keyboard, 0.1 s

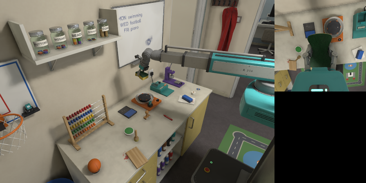R 5 576 1159, -28 91 31, 73 -1 68, 39. Camera 955, -2 54 84, 100 4 0

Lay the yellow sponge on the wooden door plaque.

> a3 s22 e1 x2
